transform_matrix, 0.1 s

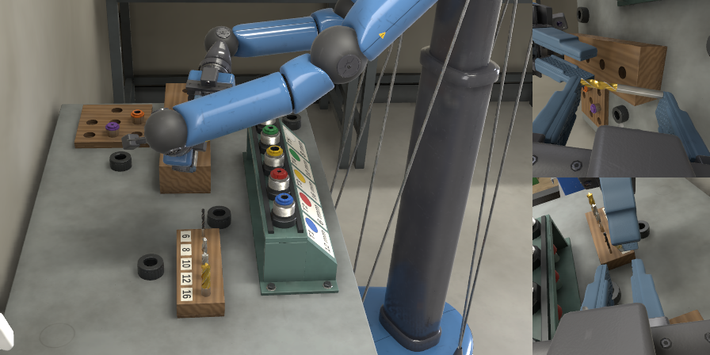R 458 -107 185, 56 72 -41, 79 -61 0, 23. L 507 -60 173, -49 -64 -59, 36 47 -81, 79. Base. Camera 1051 1127 947, -44 -72 -54, -87 50 4
right matrix: 0.247 0.791 0.559 0.458 0.323 -0.611 0.722 -0.107 0.913 0.002 -0.407 0.185; gripper: 0.023
left matrix: -0.793 0.362 -0.490 0.507 0.609 0.467 -0.641 -0.060 -0.003 -0.807 -0.591 0.173; gripper: 0.079
base: 0.000 0.000 0.000

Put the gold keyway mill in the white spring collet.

right matrix: 0.246 0.792 0.560 0.471 0.324 -0.611 0.722 -0.090 0.913 0.004 -0.407 0.181
left gripper: 0.070
